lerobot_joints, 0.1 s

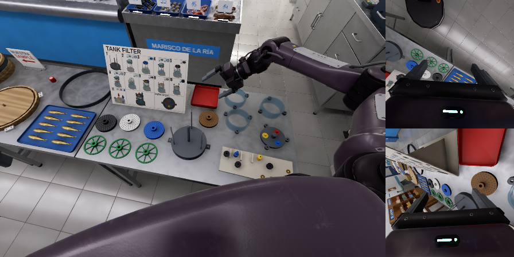R joints 71 59 -83 74 -49 31 -43, 603 -262 193, 27 68 -68, -33 -59 -73, 110. L joints 12 135 -2 126 -70 42 129, 342 374 398, 0 0 -100, 0 100 0, 110. Torso joints 874. Base. Head -17 58. Camera 121 -20 710, 50 -15 -85, -29 -96 0
{"right_j1.pos": 71.0, "right_j2.pos": 59.0, "right_j3.pos": -82.8, "right_j4.pos": 73.6, "right_j5.pos": -48.7, "right_j6.pos": 31.2, "right_j7.pos": -43.0, "right_grip.pos": 100, "left_j1.pos": 11.8, "left_j2.pos": 134.6, "left_j3.pos": -1.7, "left_j4.pos": 126.2, "left_j5.pos": -69.7, "left_j6.pos": 41.6, "left_j7.pos": 128.5, "left_grip.pos": 100, "t1.pos": 873.8, "forward.pos": 0.0, "left.pos": 0.0, "turn_left.pos": 0.0, "pan.pos": -16.9, "tilt.pos": 58.3}

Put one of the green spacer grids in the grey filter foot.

{"right_j1.pos": 66.0, "right_j2.pos": 63.1, "right_j3.pos": -80.6, "right_j4.pos": 72.8, "right_j5.pos": -46.6, "right_j6.pos": 30.0, "right_j7.pos": -59.2, "right_grip.pos": 100, "left_j1.pos": 11.6, "left_j2.pos": 134.5, "left_j3.pos": -1.8, "left_j4.pos": 126.3, "left_j5.pos": -69.5, "left_j6.pos": 41.3, "left_j7.pos": 128.7, "left_grip.pos": 100, "t1.pos": 875.4, "forward.pos": 0.0, "left.pos": 0.2, "turn_left.pos": 0.0, "pan.pos": -16.9, "tilt.pos": 58.3}
